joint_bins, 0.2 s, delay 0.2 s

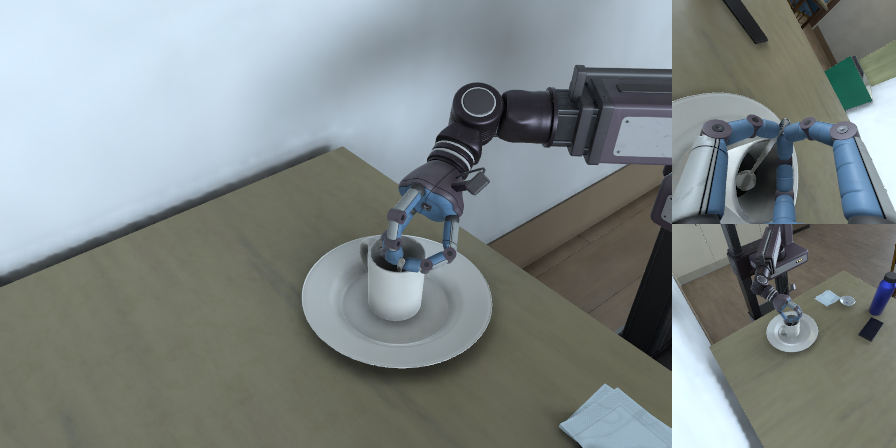R joints 41 2 11 61 -65 -5, 597 -223 123, 84 31 -44, 47 -84 29, 4, tips 0 -14 134, 7 5 133, -6 4 132. Torso joints 513. Camera 1044 254 702, -47 -63 -62, -80 60 -1

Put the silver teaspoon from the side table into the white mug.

128 128 128 128 128 128 28 128 128 128 129 128 128 128 128 128 128
